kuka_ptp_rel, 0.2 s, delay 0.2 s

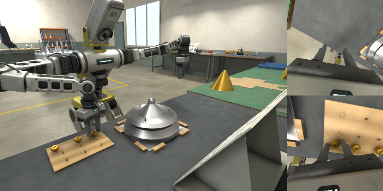R joints 92 66 -103 126 -96 81 -133, 346 -248 849, -1 0 -100, 24 -97 0, 40. L joints 106 67 -91 102 -81 102 -132, 420 340 1002, 0 0 -100, 21 -98 0, 52. Torso joints 354. Base. Camera 911 -529 1224, -65 69 -34, 73 68 -1

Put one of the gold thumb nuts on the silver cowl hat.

R: PTP_REL {A1 0.53, A2 0.14, A3 0.45, A4 0.21, A5 0.69, A6 0.61, A7 -0.04}
R: GRIP(0.1)
